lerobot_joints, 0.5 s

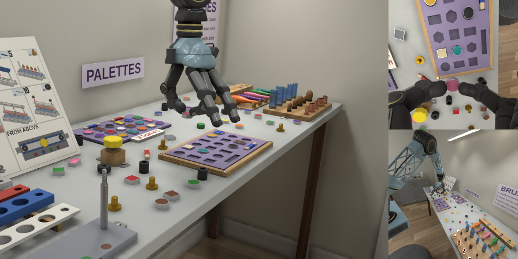R joints 12 41 38 101 -27 50 -110, 695 189 113, -5 3 -100, -85 53 6, 18, tips 0 -23 158, 30 116 164, 0 19 160, -30 116 164. Torso joints 450. Camera 489 1177 375, 18 -94 -29, -98 -21 6
{"j1.pos": 11.7, "j2.pos": 40.7, "j3.pos": 37.6, "j4.pos": 101.0, "j5.pos": -27.4, "j6.pos": 50.3, "j7.pos": -110.5, "grip.pos": 12, "thumb_x.pos": 0.0, "thumb_y.pos": -22.7, "thumb_z.pos": 157.5, "index_x.pos": 30.3, "index_y.pos": 115.8, "index_z.pos": 163.8, "middle_x.pos": 0.0, "middle_y.pos": 18.6, "middle_z.pos": 160.1, "ring_x.pos": -30.3, "ring_y.pos": 115.9, "ring_z.pos": 164.2, "t1.pos": 450.0}

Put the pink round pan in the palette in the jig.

{"j1.pos": 22.2, "j2.pos": 34.7, "j3.pos": 37.7, "j4.pos": 115.5, "j5.pos": -27.5, "j6.pos": 41.9, "j7.pos": -114.8, "grip.pos": 10, "thumb_x.pos": 0.0, "thumb_y.pos": -21.4, "thumb_z.pos": 156.9, "index_x.pos": 30.3, "index_y.pos": 115.9, "index_z.pos": 163.8, "middle_x.pos": 0.0, "middle_y.pos": 16.9, "middle_z.pos": 159.2, "ring_x.pos": -30.3, "ring_y.pos": 116.7, "ring_z.pos": 163.4, "t1.pos": 449.9}
